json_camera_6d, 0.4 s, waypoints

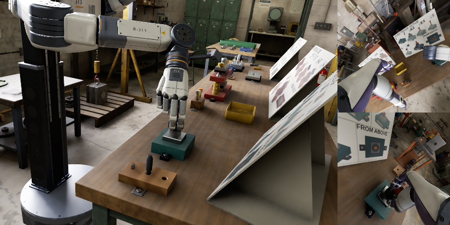R 19 25 675, -10 93 36, -6 35 -93, 33, tips 15 22 124, 24 71 125, 6 70 125, -10 43 56, -22 42 51. L 17 -405 838, -10 93 36, -93 -21 29, 96, tips 15 12 123, 21 -106 124, 4 -106 125, -13 -107 122, -28 -104 102. Camera 1192, 10 -93 -36
{"right": {"position": [0.019, 0.025, 0.675], "rotation": [0.993, 0.113, -0.025, -0.064, 0.355, -0.933], "gripper": 0.033, "thumb": [0.015, 0.022, 0.124], "index": [0.024, 0.071, 0.125], "middle": [0.006, 0.070, 0.125], "ring": [-0.010, 0.043, 0.056], "little": [-0.022, 0.042, 0.051]}, "left": {"position": [0.017, -0.405, 0.838], "rotation": [-0.346, 0.307, -0.887, -0.933, -0.211, 0.291], "gripper": 0.096, "thumb": [0.015, 0.012, 0.123], "index": [0.021, -0.106, 0.124], "middle": [0.004, -0.106, 0.125], "ring": [-0.013, -0.107, 0.122], "little": [-0.028, -0.104, 0.102]}}

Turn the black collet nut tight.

{"right": {"position": [0.019, 0.026, 0.675], "rotation": [0.977, 0.155, -0.149, -0.194, 0.336, -0.922], "gripper": 0.034, "thumb": [0.015, 0.020, 0.124], "index": [0.024, 0.072, 0.125], "middle": [0.006, 0.072, 0.125], "ring": [-0.010, 0.043, 0.056], "little": [-0.021, 0.042, 0.051]}, "left": {"position": [0.016, -0.405, 0.837], "rotation": [-0.346, 0.307, -0.887, -0.933, -0.211, 0.291], "gripper": 0.096, "thumb": [0.015, 0.012, 0.123], "index": [0.021, -0.106, 0.124], "middle": [0.004, -0.106, 0.125], "ring": [-0.013, -0.107, 0.122], "little": [-0.028, -0.104, 0.102]}}
